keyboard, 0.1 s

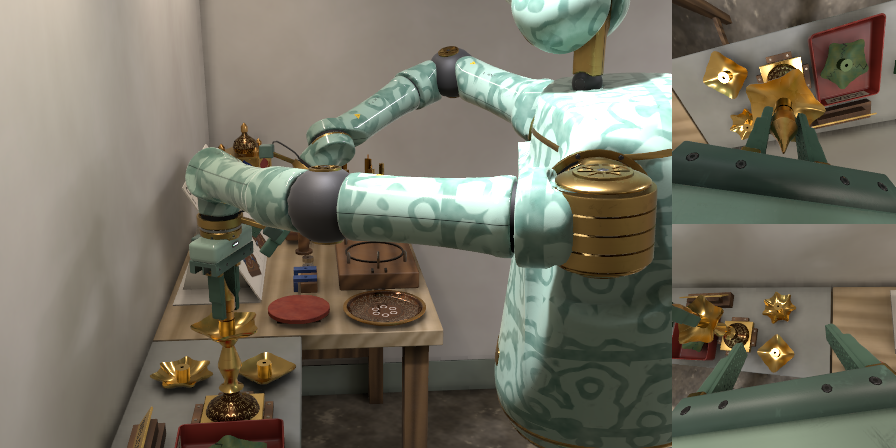R -142 472 1357, -61 77 -19, -30 0 95, 100. L -183 514 1162, 0 100 0, -40 0 -92, 29. Base. Camera 714, -1 31 95, 100 2 0

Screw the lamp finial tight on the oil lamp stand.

L> e12 x29
